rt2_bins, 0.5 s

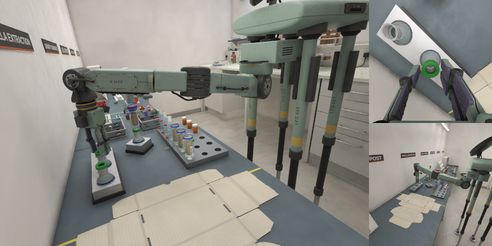R 895 -38 897, 0 0 -100, -71 71 0, 41. Base. Camera 831 650 1200, -34 -87 -36, -91 40 -8

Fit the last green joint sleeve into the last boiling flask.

0 127 129 141 128 128 128 154 128 128 128
